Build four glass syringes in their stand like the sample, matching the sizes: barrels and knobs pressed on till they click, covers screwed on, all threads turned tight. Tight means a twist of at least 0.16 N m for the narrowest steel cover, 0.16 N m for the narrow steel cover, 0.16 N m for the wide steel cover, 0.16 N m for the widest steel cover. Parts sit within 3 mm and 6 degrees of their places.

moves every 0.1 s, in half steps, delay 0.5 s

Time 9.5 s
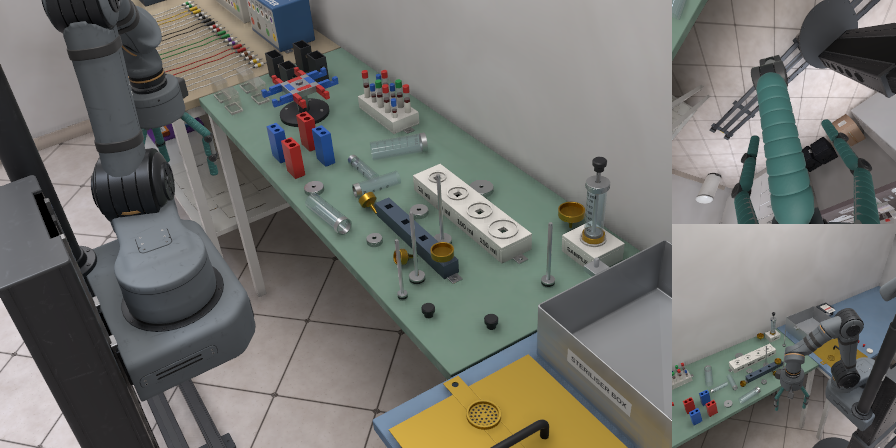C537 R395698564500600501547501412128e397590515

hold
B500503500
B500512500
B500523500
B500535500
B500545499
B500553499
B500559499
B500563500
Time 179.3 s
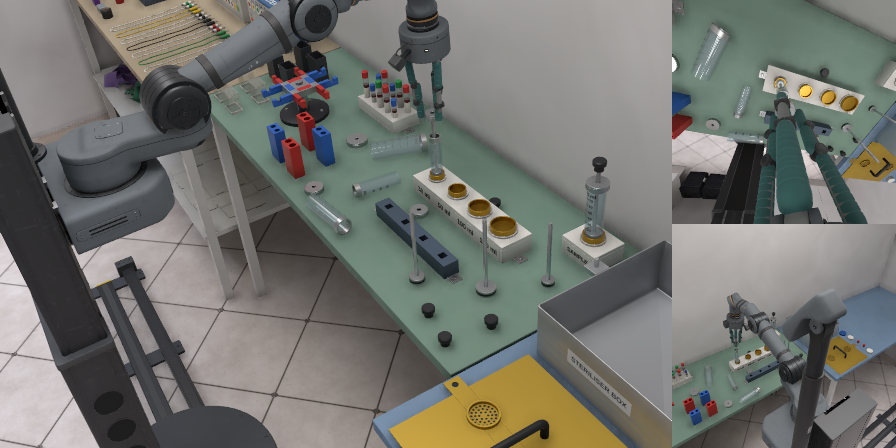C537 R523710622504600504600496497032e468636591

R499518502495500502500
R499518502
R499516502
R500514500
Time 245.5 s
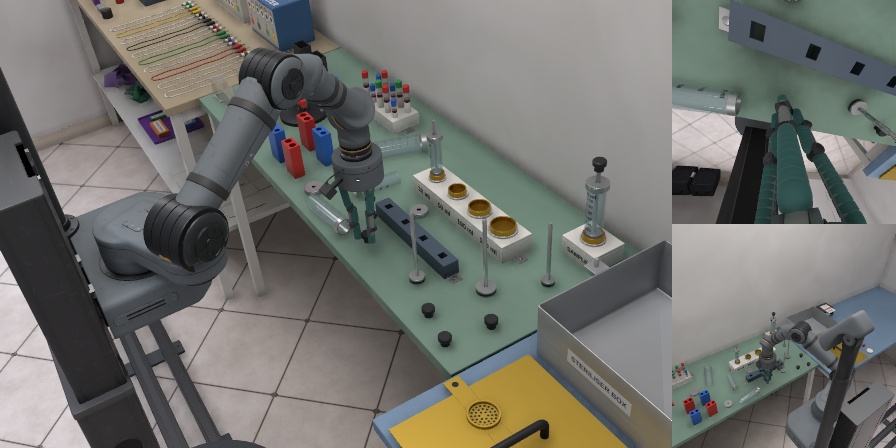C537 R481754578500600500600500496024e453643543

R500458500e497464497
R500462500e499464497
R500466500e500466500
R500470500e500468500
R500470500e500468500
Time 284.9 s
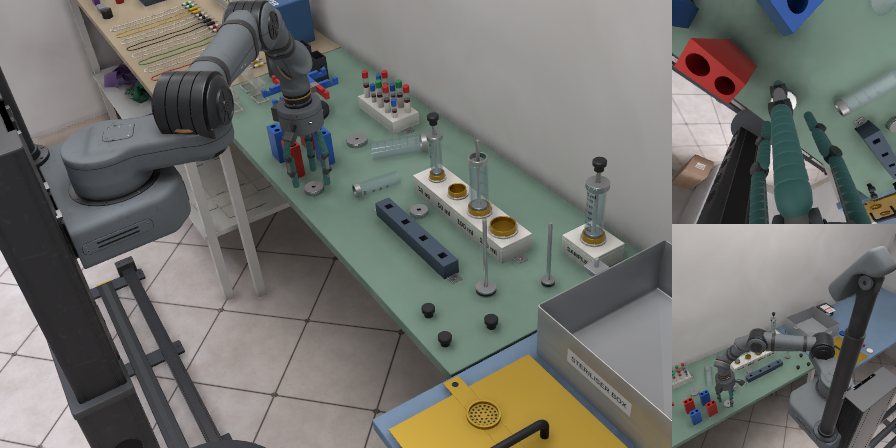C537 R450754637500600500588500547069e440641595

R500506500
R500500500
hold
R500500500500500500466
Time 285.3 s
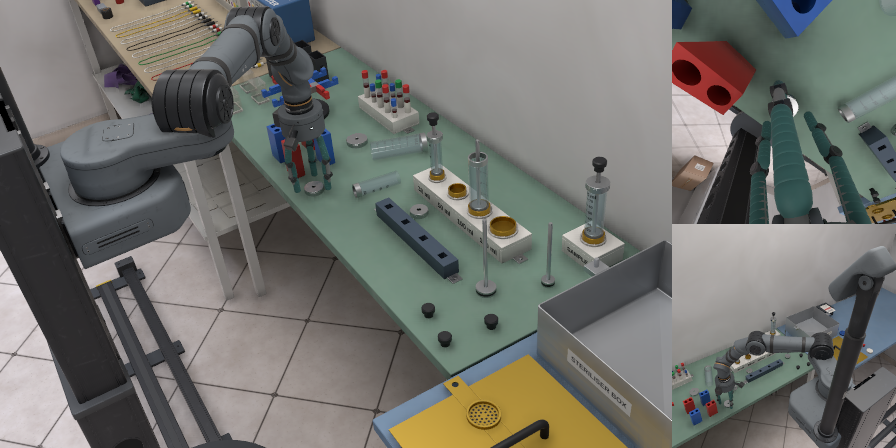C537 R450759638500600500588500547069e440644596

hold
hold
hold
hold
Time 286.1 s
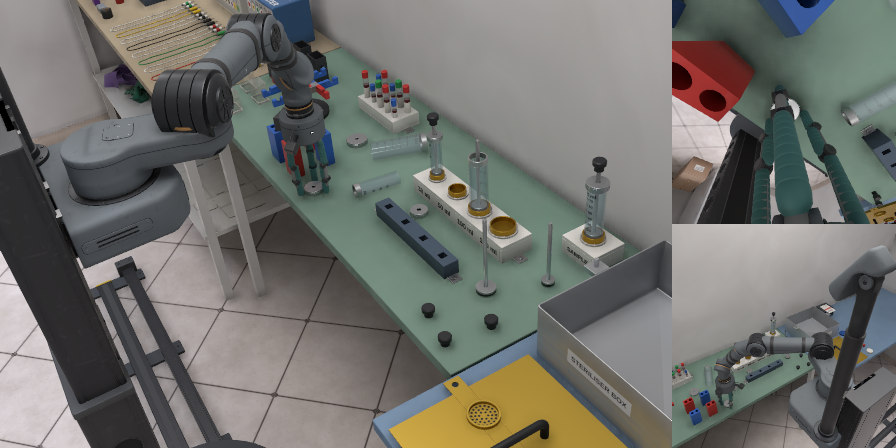C537 R450761638500600500588500547050e440647595

hold
R505474498
R516446491500502500500
R543438474500508500500
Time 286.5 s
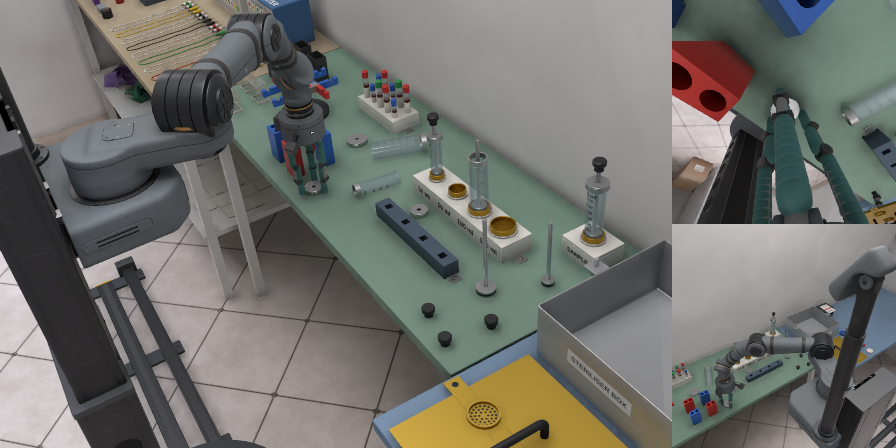C537 R450761638500600500588500547046e440647595

R565442459500512500500
R579446451500514500500
R582446450500514500500
R581446452500514500500
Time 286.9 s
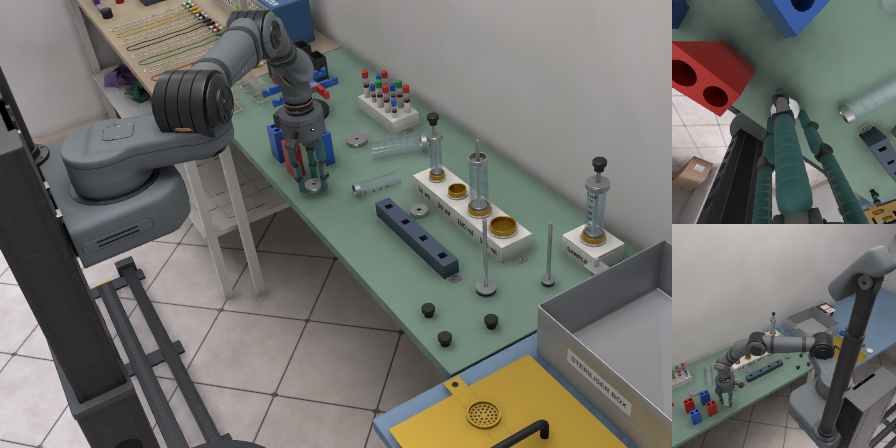C537 R451757638500600501588499547045e440645595

R581444452501514498500
R579444451501512498500
R581444452501512498500e538472453
R579444451500514500500
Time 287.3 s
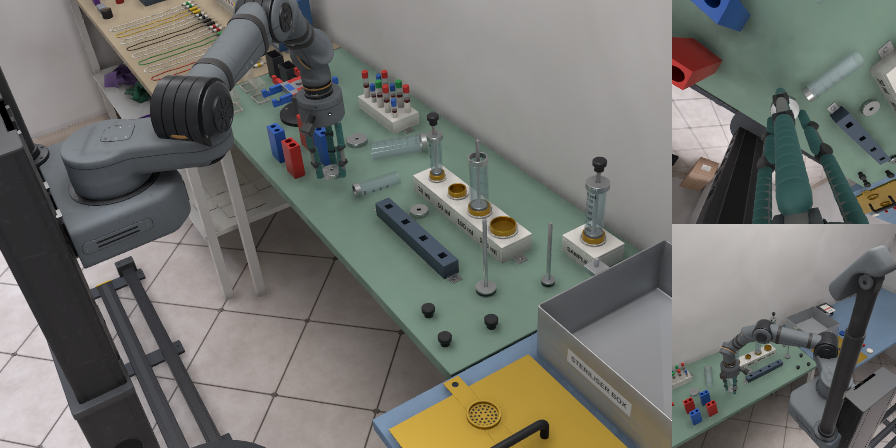C537 R465745629501600501592499539045e448634587

R581444452501514498500
R581444452501514498500
R580444454501514498500
R580444454501514498500
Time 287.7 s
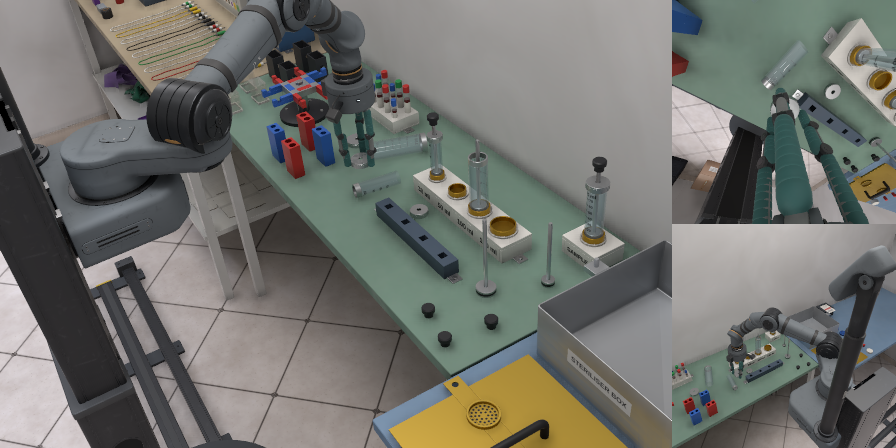C537 R485731618502600502596498528045e460624575

R581446452501514498500
R582448450501514498500
R582450450500514500500
R583452453503514499500
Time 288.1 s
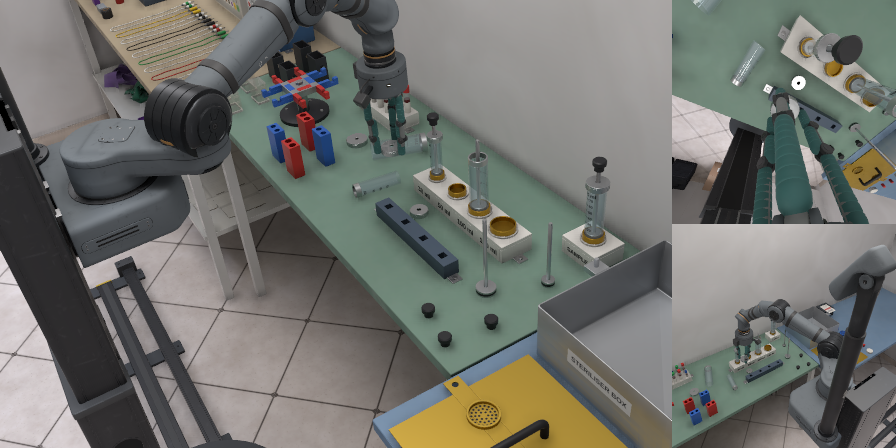C537 R501720609502600503598497519045e466619568

R583458453503512499500
R578468455501512498500
R567484462501510498500
R547510473499508497500
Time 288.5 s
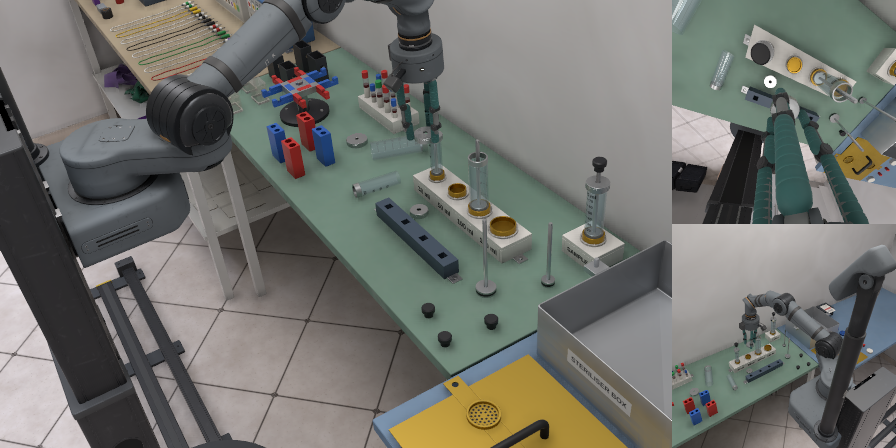C537 R519708599503600504600497509045e474615561

R526528484
R511524494
hold
hold
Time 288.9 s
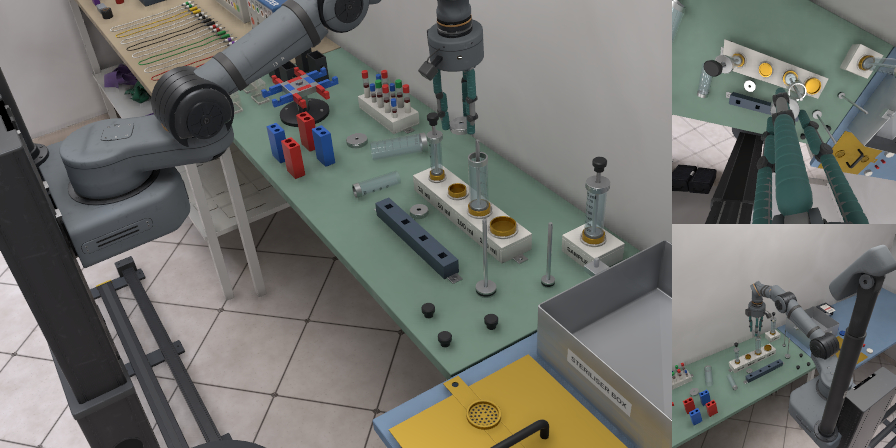C537 R538700589503600505600497499045e484620557

hold
hold
hold
R503510499497500503500
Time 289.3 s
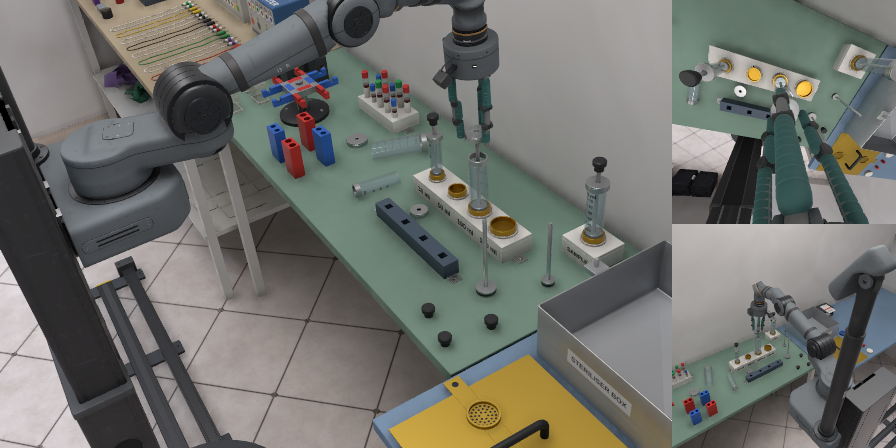C537 R542704587504600504600496497045e486625557

R503518497494500504500
R500520500
R500514500497500501500
R499512497
R499514497
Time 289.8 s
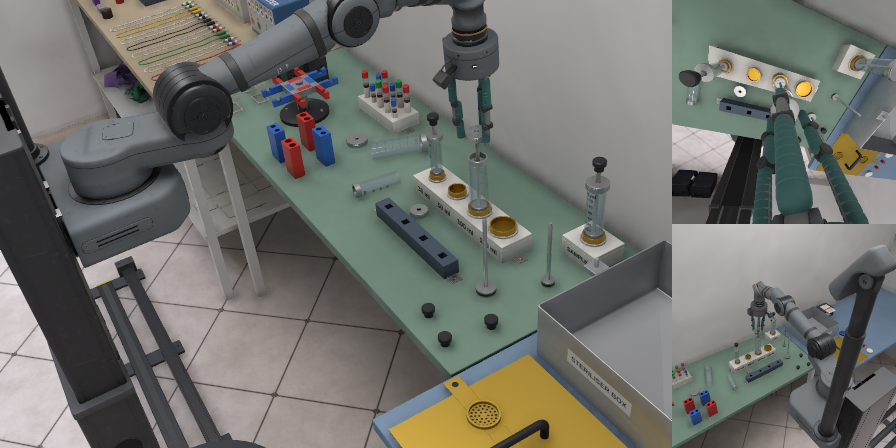C537 R542704587504600504600496497045e486625557

hold
R501502503
hold
hold
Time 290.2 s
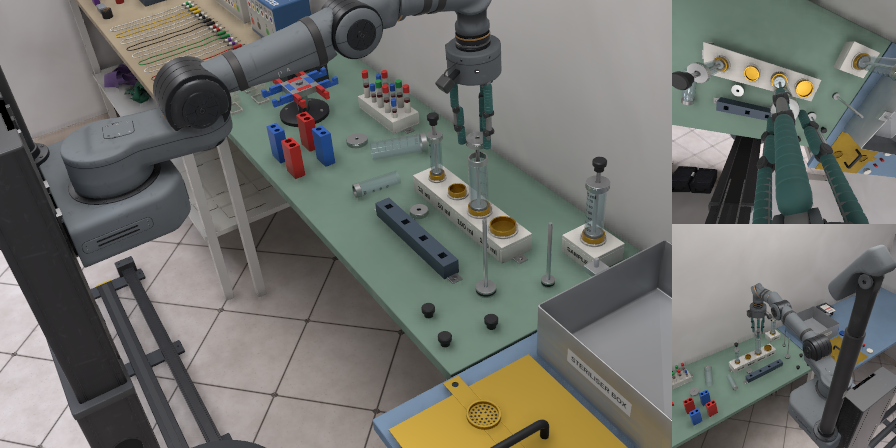C537 R542708586502600501600498497045e487632560

R500508500498454499500
R500516500498408499500
R500522500497390501500
R500522500498390499500
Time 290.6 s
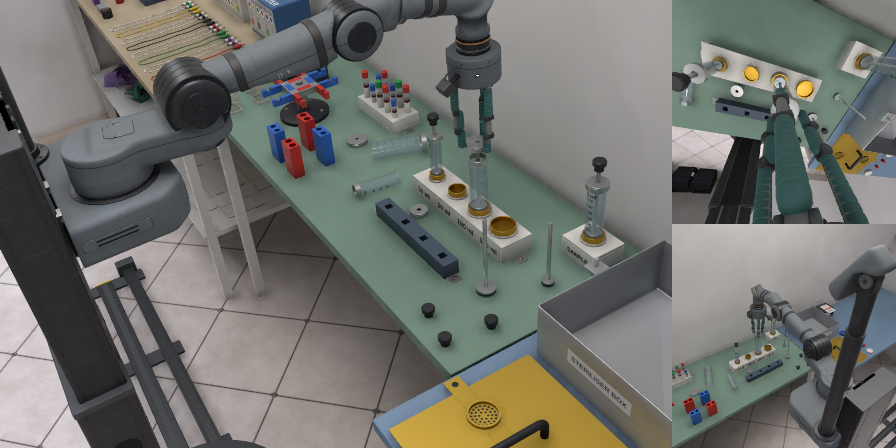C537 R542710586502600501600498497045e487633560

R499522502498388499500
R500516500498396499500
R500516500498434499500
R500518500498484499500
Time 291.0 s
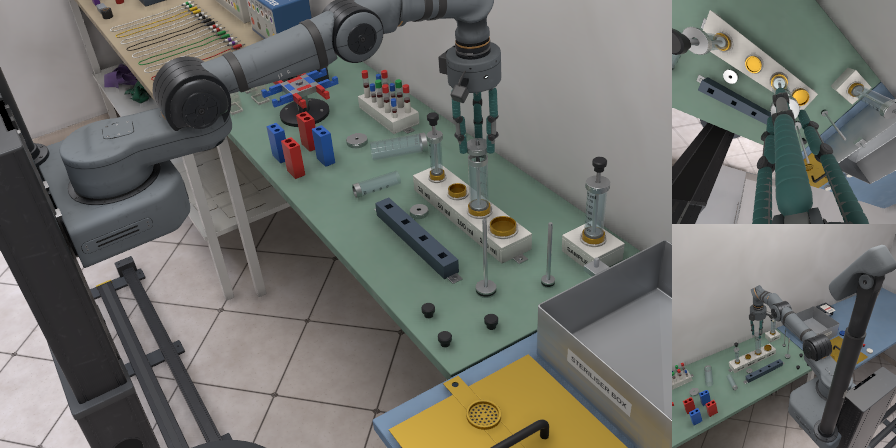C537 R542712586502600501592497539045e487634560

R503518499500542500500
R503518499502588501500
R502518501504610501500
R500508500502612501500e502512494
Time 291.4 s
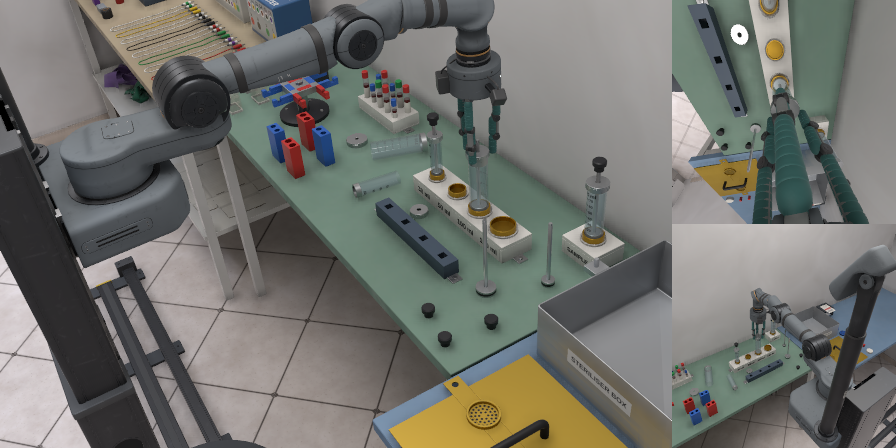C537 R542715586502600501538498593045e487637561

R499508502502612501500
R500508500504612501500
R499508502504612501500
R501508503504612501500
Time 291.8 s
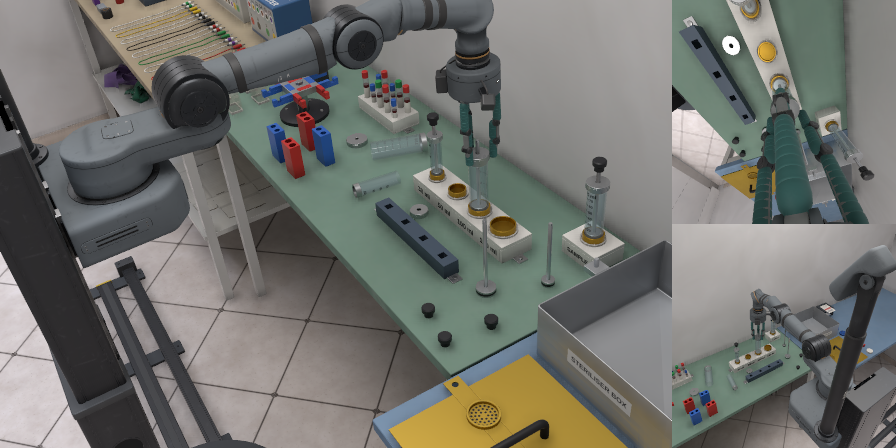C537 R542717586502600501570498571046e487637561

R501508503504612501500
R501508503504612500500
R501508503504612500500
R501508503504612500500
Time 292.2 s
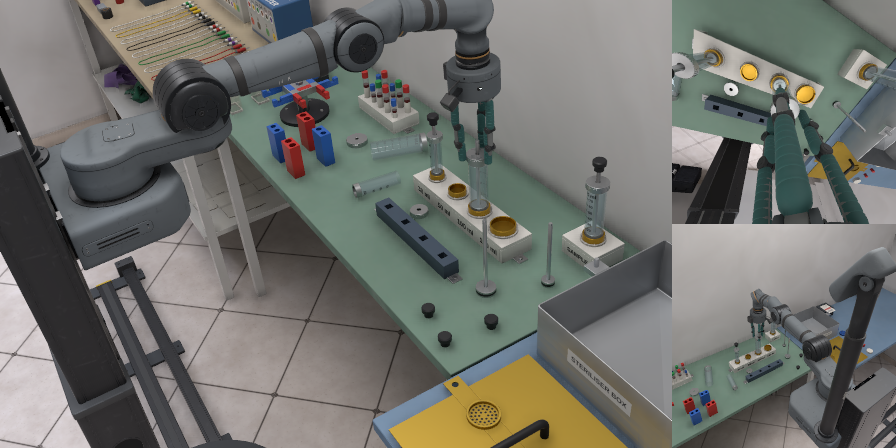C537 R542717586502600500600498497045e487638561

R503508503504612500500
R503508503503612499500
R503508503503612499500
R506508502504612500500
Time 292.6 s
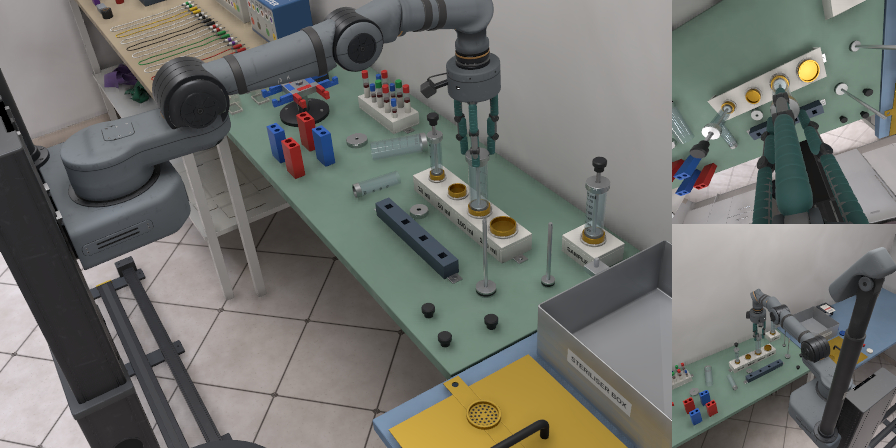C537 R542717586502600500558499418045e487637562

R506506502504612500500
R506506502503614499500
R505506504503614499500
R506506502503612499500
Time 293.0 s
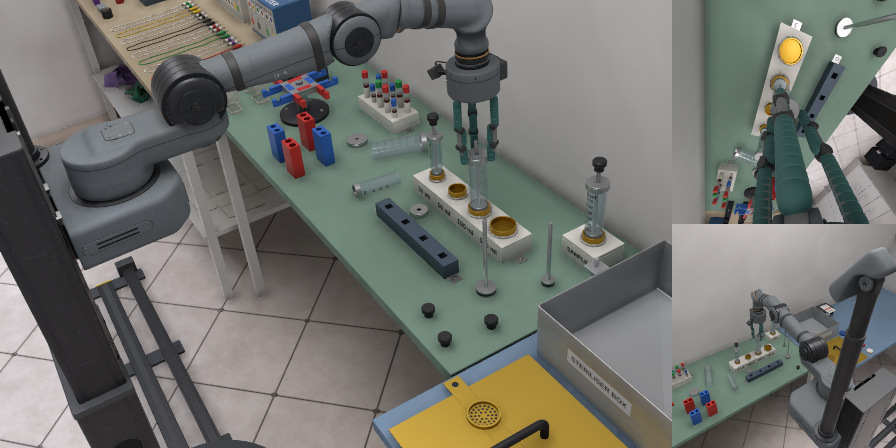C537 R541717586502600500490500401045e486636563

R506506502503612499500
R506506502501612498500e512516468
R504506501501612498500e516504465
R505506498503624499500
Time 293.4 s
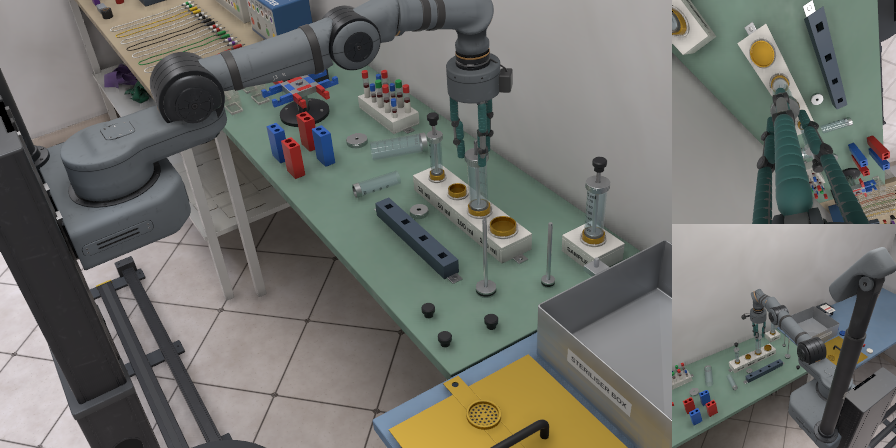C537 R541717586502600501414502449045e486639564

R503506497504618500500
R501506503500612500500e501502498
R500506504498612499500
R502506501502604501500
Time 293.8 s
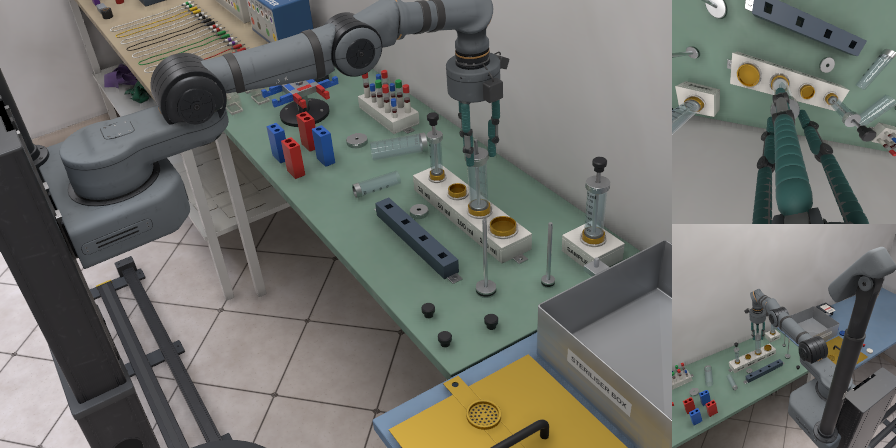C537 R541717587502600500401502512045e486642563

R503506499502566501500
hold
hold
hold
